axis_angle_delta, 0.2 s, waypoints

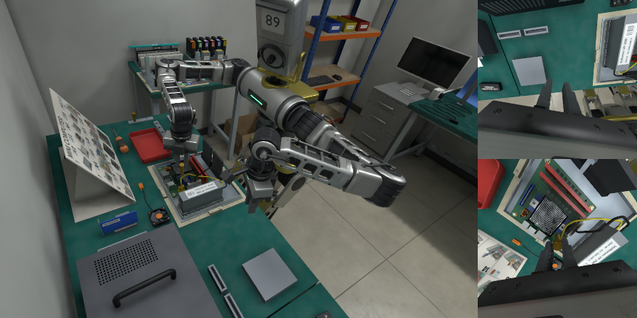R 405 11 129, 0 0 -100, -81 59 0, 17. L 340 330 219, 0 0 -100, -34 -94 0, 21. Base. Camera 677 675 777, -47 -60 -64, -84 52 13

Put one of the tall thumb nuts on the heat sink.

right position: -0.1 0.0 -1.3; gripper: 1.0
left position: 0.0 0.0 0.0
base: 0.0 0.0 0.0
